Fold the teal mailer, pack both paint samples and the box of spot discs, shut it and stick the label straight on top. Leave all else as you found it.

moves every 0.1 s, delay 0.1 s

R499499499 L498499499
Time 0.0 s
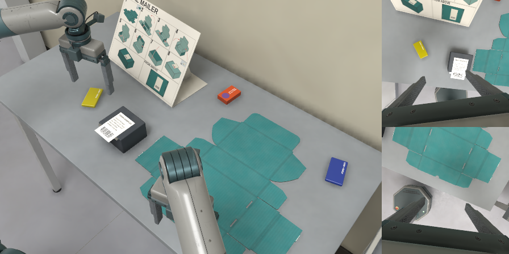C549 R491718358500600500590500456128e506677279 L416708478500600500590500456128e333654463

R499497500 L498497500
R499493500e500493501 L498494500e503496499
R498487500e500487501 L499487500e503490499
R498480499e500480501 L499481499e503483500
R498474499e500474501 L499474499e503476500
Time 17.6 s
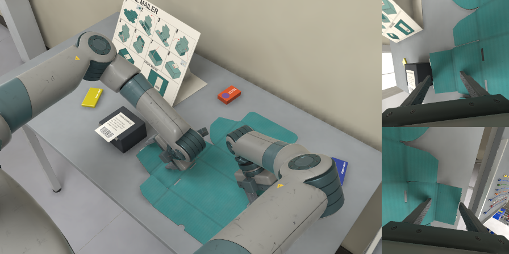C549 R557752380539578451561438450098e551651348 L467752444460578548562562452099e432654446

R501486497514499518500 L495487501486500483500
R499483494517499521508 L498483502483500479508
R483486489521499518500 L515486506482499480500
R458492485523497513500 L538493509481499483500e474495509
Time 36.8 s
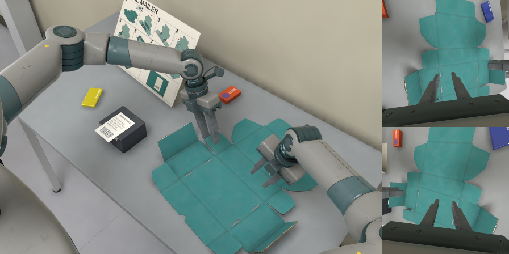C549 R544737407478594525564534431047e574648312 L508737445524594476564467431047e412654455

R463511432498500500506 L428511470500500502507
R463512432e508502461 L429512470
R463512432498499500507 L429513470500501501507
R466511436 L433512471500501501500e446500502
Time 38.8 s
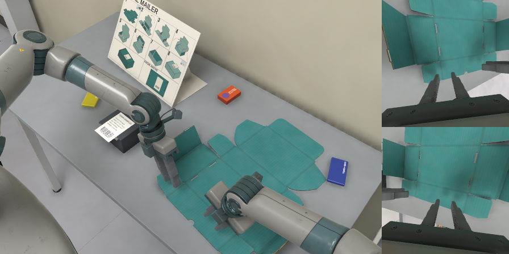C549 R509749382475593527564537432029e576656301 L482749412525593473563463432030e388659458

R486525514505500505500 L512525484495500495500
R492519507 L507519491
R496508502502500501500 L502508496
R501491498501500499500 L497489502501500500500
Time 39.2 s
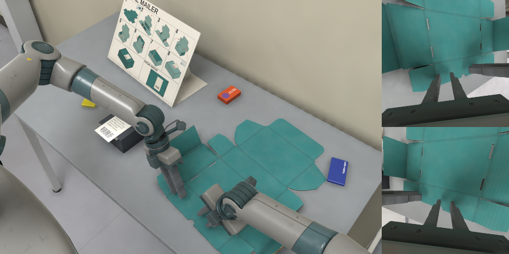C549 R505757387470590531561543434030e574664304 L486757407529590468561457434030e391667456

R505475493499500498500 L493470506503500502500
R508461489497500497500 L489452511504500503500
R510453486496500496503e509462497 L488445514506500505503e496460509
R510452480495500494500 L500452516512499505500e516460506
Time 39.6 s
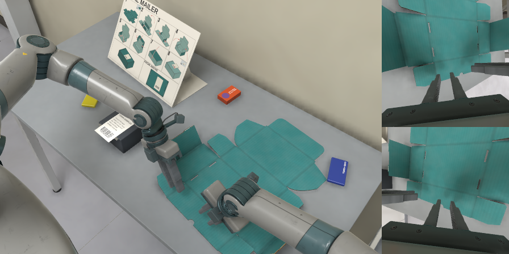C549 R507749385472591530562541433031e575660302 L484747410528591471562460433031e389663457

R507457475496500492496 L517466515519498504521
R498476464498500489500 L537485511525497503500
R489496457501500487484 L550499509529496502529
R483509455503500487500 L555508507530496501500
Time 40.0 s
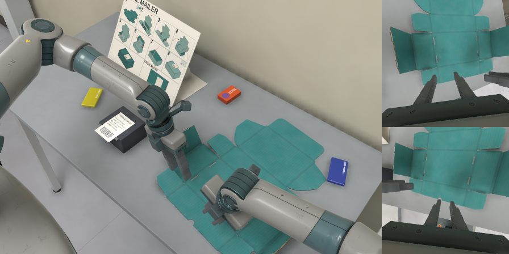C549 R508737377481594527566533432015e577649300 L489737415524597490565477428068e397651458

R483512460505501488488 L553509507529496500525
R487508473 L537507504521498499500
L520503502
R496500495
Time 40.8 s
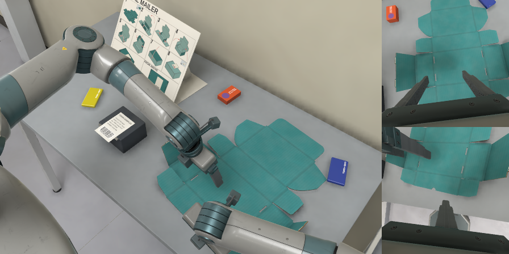C549 R503741364493595532569527433000e577657298 L506740417523595521568500427108e425651450

hold
hold
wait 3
R498499500 L498499501
R498499501
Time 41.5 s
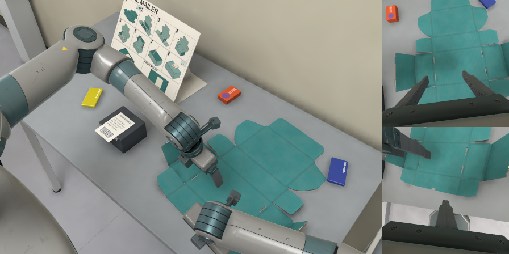C549 R504741364493595532569527433000e577657298 L506740417523595521568500427108e425651450

hold
hold
hold
hold
R507493514497500499500 L503493515495501500500
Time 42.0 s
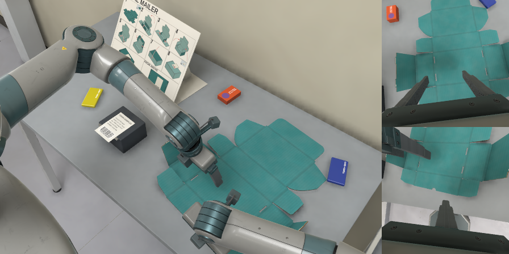C549 R503741365493595532569527433000e577657298 L506740417523595521568500427108e424651451

R516489530493501498511e497473529 L507487533490501500492e480488510
R526490551489501498500e492467545 L512486554485502501500
R532496563487502497525e487468554 L515490567481503501481
R535501569486502497500 L517495573479503501500
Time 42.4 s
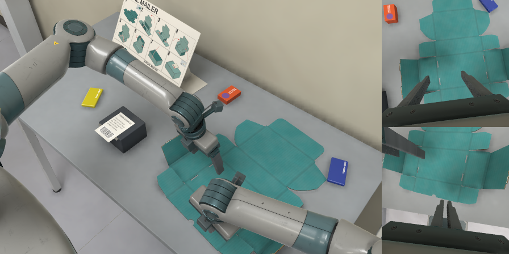C549 R509739375495597524569521431024e576651305 L508737428522597510567493426088e419648453

R537503569486502497516 L518497574478503500488
R535505565486502498500 L517497567480503500500
R532507560487502498500 L515497560483503500500
R526516548490502498515 L511498544487502500490
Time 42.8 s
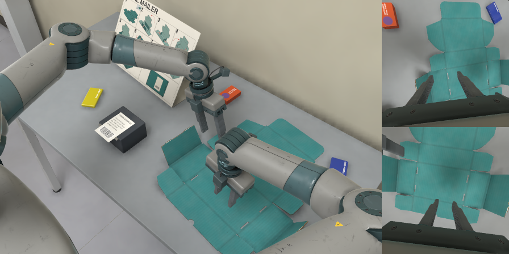C549 R521740397498600508568507427043e569645324 L514737452520597486565476428076e416651454

R518530531494501498500 L506498526
R510542515e483526521
R504549505
R501545500
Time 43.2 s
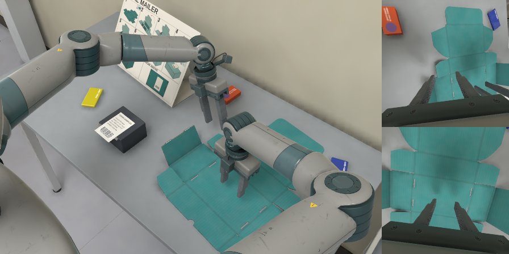C549 R526750408500600500567500426058e561650336 L516737461520595476564469430066e422655451

R500534499
R500522499500500499503
R500514499
R499508499 L500509499
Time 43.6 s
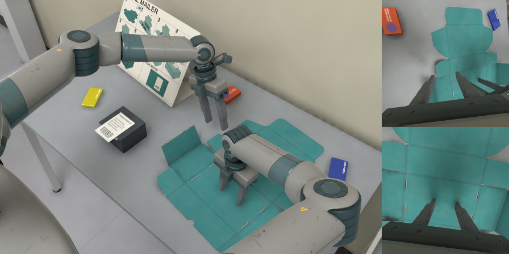C549 R526761408500600500567500426061e558657338 L516736461520595477564469429066e422655451

L500528499
R499508499500500500500 L501545498
L502553497e515529486
L505547494
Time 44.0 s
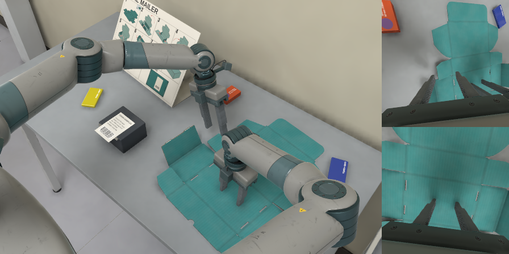C549 R526761409500600500567500426060e558658338 L516745461520595477564469429066e424659450

L508535490
L509518488
L510499489
L508486490
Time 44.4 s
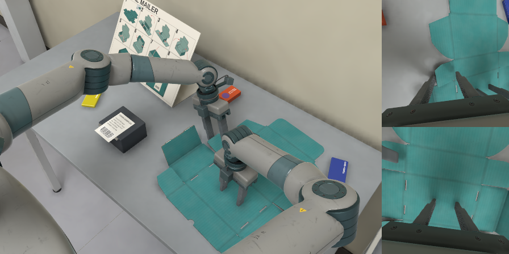C549 R526761409500600500567500426060e558658338 L518756458520595477564469429066e428666446

L509479490
L512479485499500499500
R499508499 L517482480
L521487474497500497490
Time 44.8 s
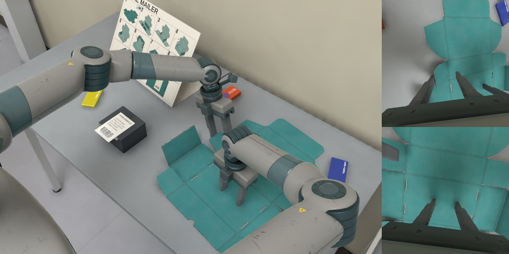C549 R526761409500600500567500426060e558658338 L521750455520595477564470429066e429663446

L525493470496501496500
L525501470494500495480
L524512472493500494500e515516486
L520520476494500494494
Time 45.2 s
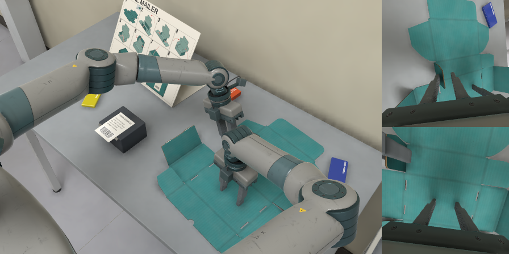C549 R526761409500600500567500426060e558658338 L529749446524593473562464431036e432664444

L514525483495500495500
L509522489496500496500
L504515494
L499499500500500500500
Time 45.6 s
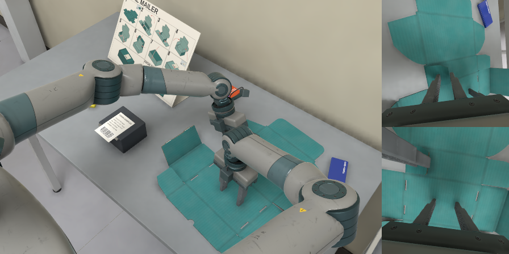C549 R526761409500600500567500426060e558658338 L534756441529590468560457433030e436670440

L495478505502500502500
L491459510504500503500
L487443516505500504500e490459519
L479443523506500505503
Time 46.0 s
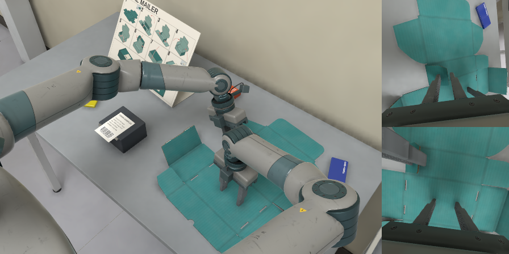C549 R526761409500600500567500426060e558658338 L533749442527591470561459432030e434668442

L469454534505500505500
L462470542504500505516
L459484546503500504500
R499500497502500498500 L466492539502500503517
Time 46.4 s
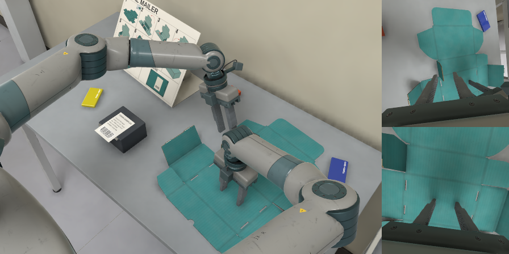C549 R526761409500600500567500426060e558658338 L523735453523594475563467430049e427656449

R498487494505500494500 L478497524
R496469491509500490514e510474493
R495451488512500486500 L496498501
R494443486513500485528
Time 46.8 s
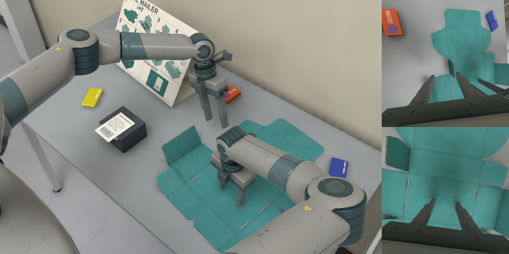C549 R526756407507600506567500426075e560655337 L516734462521595476564468430066e421654451

R494446486513500486500
R496458490510500489515
R498475494506500493500
R499489497
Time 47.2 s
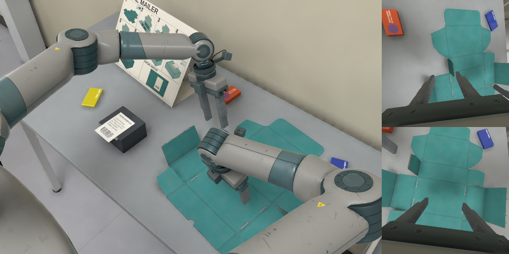C549 R524739404522596520567500426108e564643333 L516734461521595477564469429066e421654452

hold
R499498499
hold
hold
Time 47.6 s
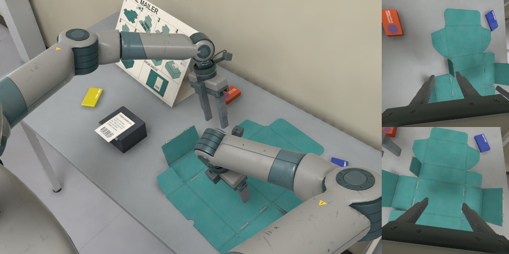C549 R524738403523595521567500426108e564642333 L516734461521595477564469429066e421654451

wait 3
R500500499 L500499498
R501500498
hold
hold
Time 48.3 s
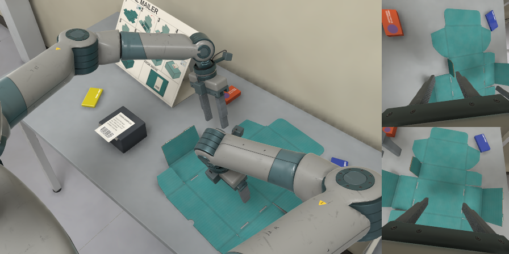C549 R524738403523595521567500426108e564642333 L516734461521595477564469429066e421654451

hold
R499499499
hold
R500500500499500501500 L497499497
R502501504494500507500e499498503 L486500487e486499505
R504504509488500514473 L472501475e470495512
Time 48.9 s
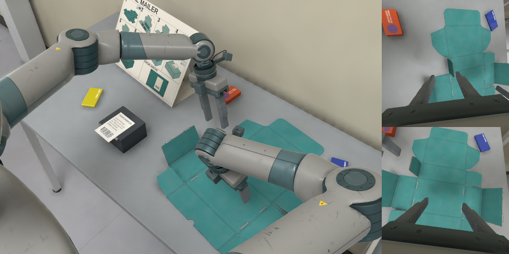C549 R525738403523595520567500426108e564642333 L516734461521595477564469429066e421654452

R505513513484500519500 L458501464e455494516
R504523514484500519460 L450502457
R502533510489500514480 L446502452
R501539505 L445502451
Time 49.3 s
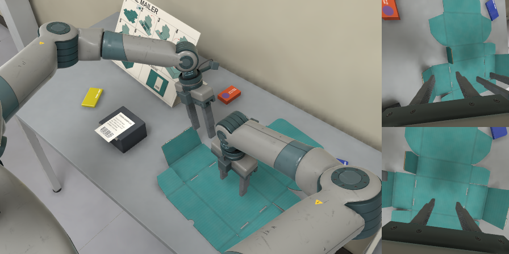C549 R526743407504600503567499426060e562644335 L503735450521595478564469429066e408652456

R501542500 L444502450
R500541499e491527506 L444502450e455499505
R500533498 L447503452
R500524499 L453503458
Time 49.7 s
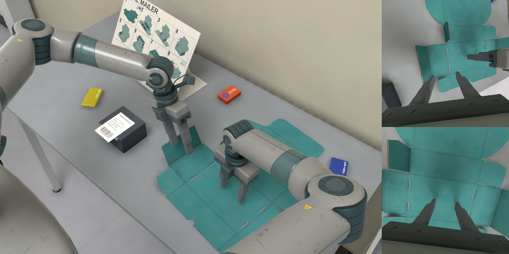C549 R527757408500600500567500426060e560653337 L486736434521595478564469429066e391652459

R500515499 L468502471
R500511499 L483504484
R500508499500500500500 L495518493
L500536496
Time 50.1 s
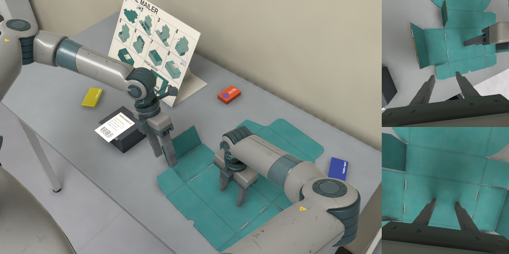C549 R526761408500600500567500426061e558657338 L476737425521595477564469429066e381652459

L502549497e511527495
L503551496e512526495
L506542493
L509529489
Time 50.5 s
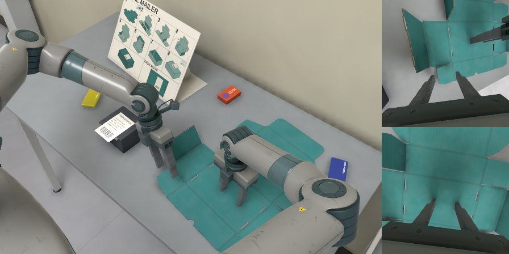C549 R526761408500600500567500426061e558657338 L476752424520595476564469429066e384659458

L511510488
L511495488
L510484488
L512480486
